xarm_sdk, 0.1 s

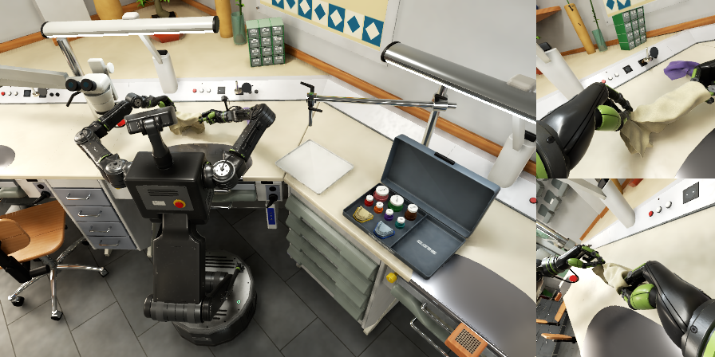R 550 20 129, -38 89 -24, 92 33 -21, 0, tips 17 53 119, 24 57 126, 6 43 118, -10 43 56, -22 42 51. L 610 181 145, 9 -45 -89, -94 25 -22, 0, tips 17 -52 120, 23 -59 126, 4 -42 119, -10 -43 56, -22 -42 51. Base. Camera -938 -536 1235, 69 10 -71, 8 -99 -6
right.set_servo_cartesian([549.8, 19.9, 129.0, -138.8, -71.6, 70.3])
right.set_gripper_position(0)
right.move_thumb(16.8, 53.2, 119.3)
right.move_index(24.2, 57.2, 125.5)
right.move_middle(5.8, 42.9, 118.1)
right.move_ring(-9.7, 42.8, 55.9)
right.move_little(-21.9, 41.8, 51.2)
left.set_servo_cartesian([610.5, 180.9, 145.0, -165.9, -23.6, -110.3])
left.set_gripper_position(0)
left.move_thumb(16.8, -52.4, 120.0)
left.move_index(22.8, -58.9, 126.3)
left.move_middle(4.3, -41.8, 118.7)
left.move_ring(-10.5, -43.1, 55.8)
left.move_little(-21.9, -41.8, 51.0)
base.move(0.0, 0.0, 0.0)

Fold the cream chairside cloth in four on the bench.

right.set_servo_cartesian([549.8, 19.8, 129.1, -138.8, -71.7, 70.3])
right.move_thumb(19.3, 73.3, 107.2)
right.move_index(19.7, 39.1, 117.2)
right.move_middle(5.1, 41.0, 117.0)
right.move_ring(-9.8, 43.0, 55.8)
right.move_little(-21.3, 41.0, 51.8)
left.set_servo_cartesian([609.9, 184.6, 139.6, -166.8, -24.3, -110.0])
left.move_thumb(17.8, -64.4, 113.0)
left.move_index(20.8, -41.9, 120.3)
left.move_middle(5.3, -42.8, 119.7)
left.move_ring(-10.5, -42.1, 57.8)
left.move_little(-21.1, -40.9, 51.9)
base.move(-0.2, 0.0, 0.0)
